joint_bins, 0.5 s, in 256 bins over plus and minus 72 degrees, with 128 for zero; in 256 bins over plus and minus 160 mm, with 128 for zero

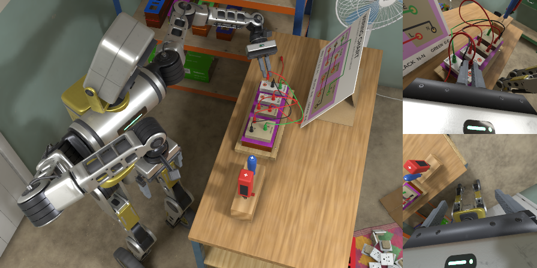R joints 135 31 -95 105 -48 98 -106, 330 -91 404, 0 0 -100, 0 -100 0, 110. L joints 102 129 -118 79 -31 76 -105, 192 571 128, 70 -52 -50, -60 -80 0, 9. Torso joints 470. Base. Camera 878 -436 1505, -42 39 -82, 75 66 -7

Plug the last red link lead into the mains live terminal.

128 128 128 128 128 128 128 255 129 128 125 127 128 128 126 0 128 128 128 128
